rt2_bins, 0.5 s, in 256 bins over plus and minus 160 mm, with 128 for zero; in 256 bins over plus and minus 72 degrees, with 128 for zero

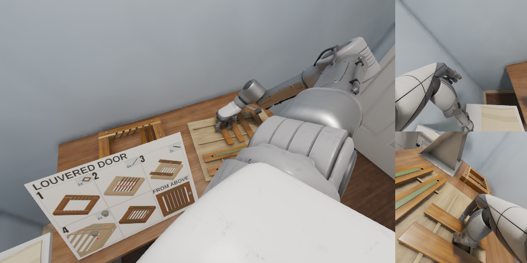R 331 -605 28, 2 2 -100, 63 78 3, 16, tips 15 27 134, 17 73 135, 7 47 73, -11 44 65. L 583 303 579, 0 0 -100, -100 0 0, 104, tips 9 10 133, 25 -112 135, 6 -113 135, -11 -113 131. Base. Head -54 50. Camera 99 -64 691, 38 -52 -77, -81 -59 0

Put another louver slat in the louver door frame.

0 130 130 160 128 129 128 251 128 128 129 128 128 128 128 129 125 128 129 126 128 128 128 128 128 128 0 128 128 128 128 128 128 128 128 128 128 128 128 128 128 128 128 128
